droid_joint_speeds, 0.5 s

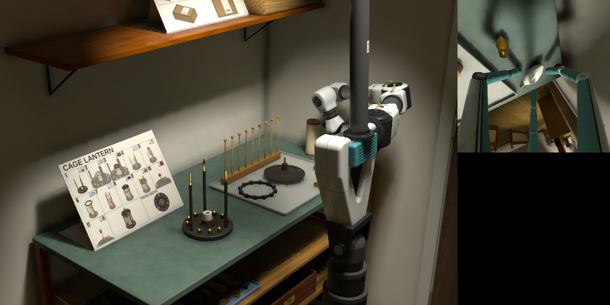R joints 94 80 -102 64 -98 102 -50, 353 -677 30, -44 -9 -89, -74 -53 42, 60, tips 0 -36 199, 32 18 200, -32 18 200. Torso joints 299. Base. Camera -777 1592 1108, 57 -73 -38, -79 -61 0

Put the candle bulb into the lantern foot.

[0.00, 0.00, 0.00, 0.00, 0.00, 0.00, 0.00, 0.71, 0.000, 0.008, 0.000, -0.010, -0.004, 0.000, 0.010, -0.004, 0.000, 0.000, 0.000, 0.000, 0.000]
